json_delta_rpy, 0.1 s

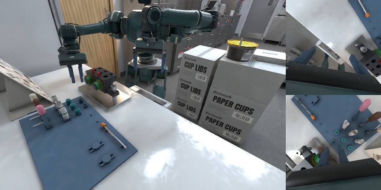R 585 -216 165, 28 15 -95, 47 -88 0, 27. L 515 110 234, 0 0 -100, 0 -100 0, 110. Base. Camera 1113 209 498, -81 -17 -56, -21 98 2

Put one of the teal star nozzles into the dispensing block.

{"right": {"position": {"x": 15.1, "y": 0.0, "z": -14.9}, "rotation": {"roll": -0.1, "pitch": 0.1, "yaw": -0.3}, "grip": 0.33}}
